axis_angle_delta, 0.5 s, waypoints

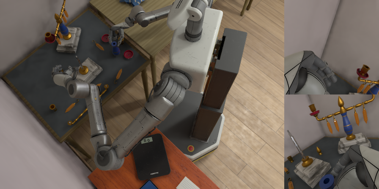R 533 -148 110, -2 82 -57, 100 2 0, 11, tips 15 29 134, 17 66 135, 7 48 75, -11 44 67. L 655 172 329, 27 -76 -59, -94 -34 0, 30, tips 15 -28 134, 25 -73 135, 6 -74 136, -11 -74 131. Base. Camera -29 705 1702, 17 -34 -92, -95 -31 -7

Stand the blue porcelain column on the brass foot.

right position: 0.3 0.6 4.0; gripper: 0.0; thumb: 0.2 2.0 -0.6; index: 0.3 -1.9 -0.7; middle: 0.0 0.0 -0.6; ring: 0.0 0.1 -0.5
left position: 0.0 0.0 0.0; gripper: 3.0; thumb: 0.0 0.0 0.0; index: 0.0 0.0 0.0; ring: 0.0 0.0 0.0
base: 0.0 0.0 0.0
